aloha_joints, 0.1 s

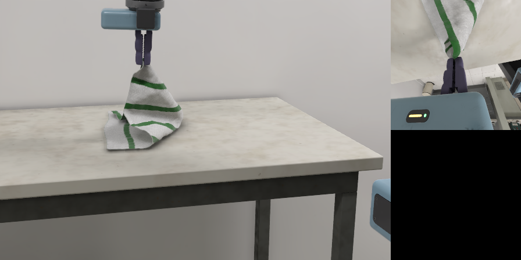R joints -34 57 34 52 -56 90 -138, 526 496 1009, 4 3 -100, -13 -99 -4, 2. Torso joints 526. Camera -650 718 1188, 93 -25 -26, -26 -97 1
[-0.593, 0.989, 0.592, 0.906, -0.977, 1.570, -2.409, 0.03, 0.526]

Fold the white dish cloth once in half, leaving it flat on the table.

[-0.498, 0.923, 0.611, 1.063, -0.940, 1.509, -2.399, 0.00, 0.526]
